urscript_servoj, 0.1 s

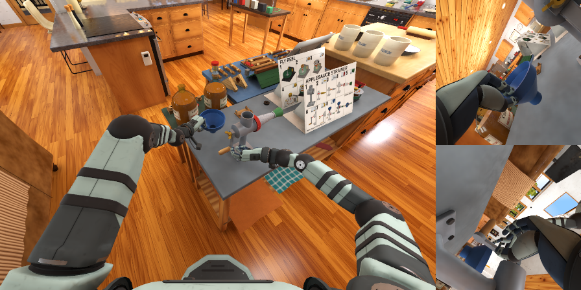R joints 49 46 116 85 21 -27 153, 585 -88 113, 82 50 -27, -51 86 3, 26, tips 12 20 104, 20 59 105, 5 59 105, -8 34 55. L joints 105 -7 -8 68 -31 34 -17, 710 67 124, 51 -26 -82, -72 40 -57, 0, tips 12 -31 104, 21 -41 105, 5 -44 105, -8 -36 47. Torso joints 749. Base. Head 0 50. Camera 134 -1 677, 64 0 -77, 0 -100 0
servoj([0.8602, 0.7980, 2.0230, 1.4876, 0.3738, -0.4699, 2.6741]) # right
rq_move(172) # right
set_thumb([0.012, 0.020, 0.104]) # right
set_index([0.020, 0.059, 0.105]) # right
set_middle([0.005, 0.059, 0.105]) # right
set_ring([-0.008, 0.034, 0.055]) # right
servoj([1.8321, -0.1231, -0.1430, 1.1917, -0.5379, 0.5863, -0.2926]) # left
rq_move(255) # left
set_thumb([0.012, -0.031, 0.104]) # left
set_index([0.021, -0.041, 0.105]) # left
set_middle([0.005, -0.044, 0.105]) # left
set_ring([-0.008, -0.036, 0.047]) # left
set_torso([0.749])
set_base([0.000, 0.000, 0.0000])
set_head([0.0001, 0.8716])

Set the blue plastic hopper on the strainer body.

servoj([0.8590, 0.7996, 2.0235, 1.4899, 0.3730, -0.4694, 2.6740]) # right
rq_move(171) # right
set_thumb([0.012, 0.019, 0.104]) # right
servoj([1.9221, -0.1391, -0.1399, 1.2747, -0.5581, 0.5927, -0.3004]) # left
set_thumb([0.016, -0.048, 0.097]) # left
set_index([0.018, -0.034, 0.102]) # left
set_middle([0.004, -0.036, 0.101]) # left
set_base([0.000, 0.000, -0.0001])
